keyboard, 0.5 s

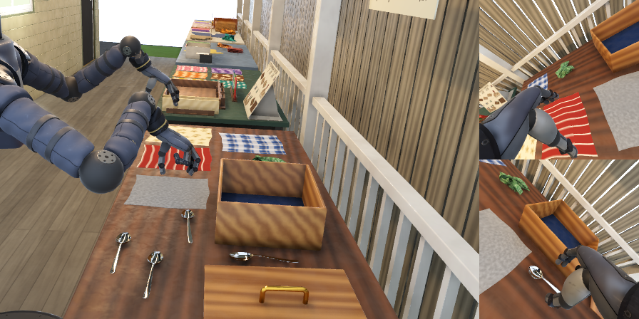R -143 520 1347, 0 100 0, 97 0 25, 63, tips 15 7 124, 24 83 126, 6 87 125, -10 40 66, -21 39 60. L -257 424 1763, 0 100 0, -95 0 -31, 96, tips 15 12 123, 21 -106 124, 4 -106 125, -13 -107 122, -28 -104 102. Base. Camera 686, 3 33 94, 100 -8 0

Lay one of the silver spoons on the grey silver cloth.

R> d18 f51 s11 e4 x35 thumb 0 13 0 index 0 -11 0 middle 1 -14 0
